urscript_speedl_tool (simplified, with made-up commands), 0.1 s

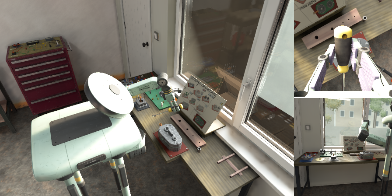R 160 911 1092, 37 93 -2, -4 0 -100, 32. Base. Camera 1209, -3 60 80, 100 4 0

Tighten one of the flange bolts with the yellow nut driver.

speedl(in_tool([-0.013, -0.076, -0.072, -0.04, 1.51, -0.02]), a=5)
rq_move(252)
set_base([0.000, 0.000, 0.00])
